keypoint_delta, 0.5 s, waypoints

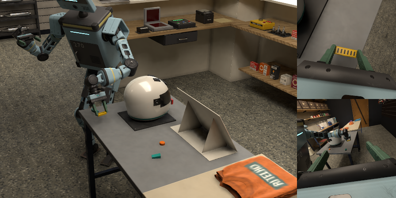R -842 757 2606, 69 7 -72, -72 2 -69, 110. L -291 1057 2077, 31 86 -41, -78 -2 -63, 61. Base. Camera 1139, 0 42 91, 100 0 0

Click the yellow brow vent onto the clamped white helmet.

R500500500 L576336523493502510442527516 B500500500
